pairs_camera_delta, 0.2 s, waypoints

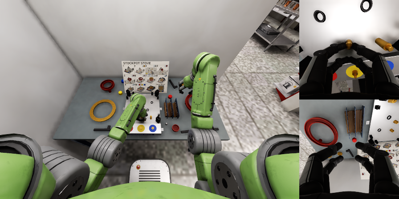R 230 -61 652, 2 32 95, -100 -6 4, 30, tips 18 -23 146, 18 23 147, -18 23 147, -18 -23 147. L -69 150 825, 0 57 82, 97 18 -13, 10, tips 19 12 146, 18 -14 146, -18 -5 143, -18 6 143. Base. Head 0 55. Camera 820, 0 -57 -82

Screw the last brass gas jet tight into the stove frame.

R: position x=+0 y=+0 z=-1 rotation rx=+0.1 ry=+0.0 rz=+0.0 grip=+1 thumb thumb_x=+0 thumb_y=+0 thumb_z=+1 index index_x=+0 index_y=+0 index_z=+0 middle middle_x=+0 middle_y=+0 middle_z=+0 ring ring_x=+0 ring_y=+0 ring_z=+0 | L: position x=-8 y=-3 z=+1 rotation rx=+0.0 ry=+16.8 rz=+24.2 grip=-10 thumb thumb_x=+0 thumb_y=-14 thumb_z=-6 index index_x=+0 index_y=+21 index_z=-9 middle middle_x=+0 middle_y=+13 middle_z=-6 ring ring_x=+0 ring_y=-12 ring_z=-6 | base forward=+0 left=+0 turn_left=+0.0
